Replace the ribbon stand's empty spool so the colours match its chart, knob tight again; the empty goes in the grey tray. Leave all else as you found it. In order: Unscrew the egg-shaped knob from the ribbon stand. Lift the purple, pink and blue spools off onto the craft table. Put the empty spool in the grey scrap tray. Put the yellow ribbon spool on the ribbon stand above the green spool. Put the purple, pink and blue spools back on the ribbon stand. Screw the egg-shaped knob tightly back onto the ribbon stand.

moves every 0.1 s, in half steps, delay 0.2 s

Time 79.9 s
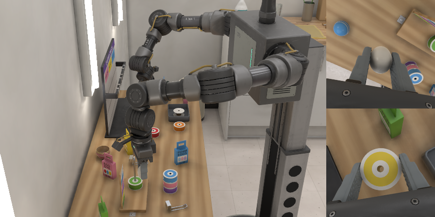C528 R482753753513583554597501475057e493652751 L480717532500600500471500596030e536629520

R506444399500454498500e467434398
R501452394500450500500e473448391
R494464389500446500500e479458382
R490472386500444500500e486462375
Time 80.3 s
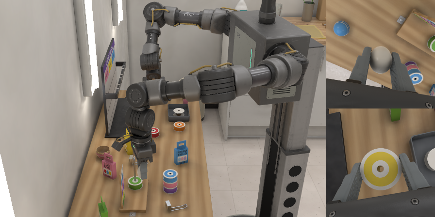C528 R484741733496583556600500507057e487639735 L480717532500600500471500596030e536629520

R484480385500444500500e493472380
R481486382500442500500e499484392
R479488382500442500500
R479490380500442500500
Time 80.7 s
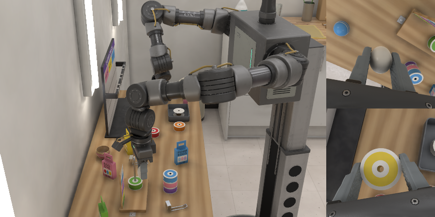C528 R481736710475583550590500544057e484631711 L480718532500600500471500596030e536629520

R481490380500442500500
R481490380500442500500
R481488380500442500500e514490440
R483488378498442500500e517486444
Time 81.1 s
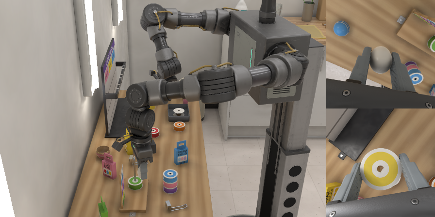C528 R478734686457583536565500576057e485630693 L480718532500600500471501596030e536629520

R483488378498442500500
R483488378498442500500
R485488379500442500500
R486490377500440502500
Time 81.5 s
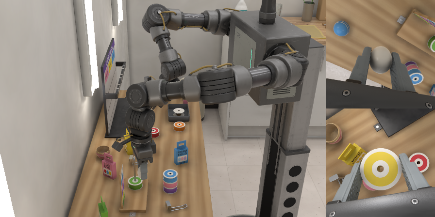C528 R474731662447583517530500595057e489628682 L480718532500600500471500596030e536629520

R485490379498442502500
R487488379498442500500
R488488377498440500500
R489488380498440500500
